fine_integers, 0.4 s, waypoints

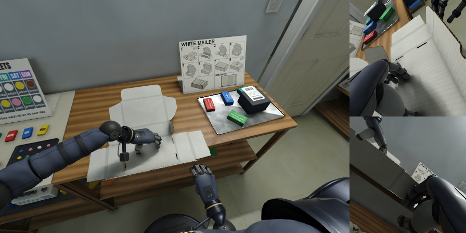R 317 -149 4, 73 1 -68, 68 4 73, 19, tips 15 26 125, 21 61 125, 4 60 126, -13 61 122, -27 62 109. L 464 18 17, 0 -1 -100, -18 98 -1, 72, tips 15 -2 124, 21 -88 126, 4 -90 125, -12 -93 122, -28 -94 107. Base. Head -14 50. Camera 123 -18 635, 62 -16 -77, -24 -97 0
31657,-14926,413,16960,17693,7557,1918,1507,2622,12469,2094,6062,12545,428,6019,12580,-1278,6052,12193,-2742,6241,10926,46411,1813,1681,-2799,31256,-207,7184,1534,-214,12400,2054,-8775,12557,414,-9020,12471,-1232,-9278,12171,-2796,-9419,10721,0,0,0,-2459,8733

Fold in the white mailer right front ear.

31983,-15035,314,16875,17571,7727,0,1532,3568,12403,2096,5759,12503,429,5809,12517,-1279,6041,12194,-2747,6271,10920,46236,1730,777,-2818,31280,-353,7251,1531,-322,12435,2052,-9067,12584,414,-9120,12571,-1227,-9236,12168,-2800,-9357,10757,0,-1,-3,-2449,8732
